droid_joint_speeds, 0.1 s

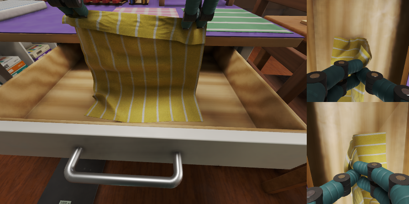R joints 120 52 -83 119 96 -81 -87, 406 -47 840, 0 0 -100, -100 0 0, 0, tips 0 -6 145, 12 2 146, -12 6 147. L joints 118 68 -81 127 -82 83 85, 402 133 855, -1 0 -100, 100 1 -1, 0, tips 0 7 145, 12 -2 146, -12 -4 147. Torso joints 365. Base. Head 3 46. Camera 173 4 888, 70 4 -72, 5 -100 0

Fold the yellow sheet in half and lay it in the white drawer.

[-0.12, -0.06, -0.07, -0.21, -0.13, 0.06, -0.18, 1.00, 0.000, 0.000, 0.000, 0.000, 0.000, 0.000, 0.000, 0.000, 0.000, -0.12, -0.05, -0.06, -0.16, -0.13, -0.06, -0.13, 1.00, 0.000, 0.000, 0.000, 0.000, 0.000, 0.000, 0.000, 0.000, 0.000, 0.000, 0.000, 0.000, 0.00, 0.00, 0.00]
